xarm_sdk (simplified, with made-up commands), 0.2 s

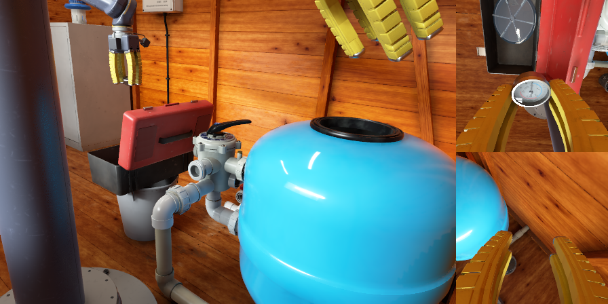R 475 -452 815, 63 -13 -77, -19 -98 0, 59. L 206 410 669, 3 -1 -100, 72 -70 3, 48. Camera 229 -725 804, 28 90 -32, 96 -28 5
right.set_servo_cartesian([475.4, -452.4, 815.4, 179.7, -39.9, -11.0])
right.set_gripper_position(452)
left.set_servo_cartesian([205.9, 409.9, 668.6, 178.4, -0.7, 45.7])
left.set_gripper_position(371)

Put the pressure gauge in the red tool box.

right.set_servo_cartesian([475.5, -452.3, 815.4, 179.7, -39.9, -11.0])
right.set_gripper_position(443)
left.set_servo_cartesian([172.7, 426.2, 642.1, 179.7, -1.4, 39.0])
left.set_gripper_position(301)
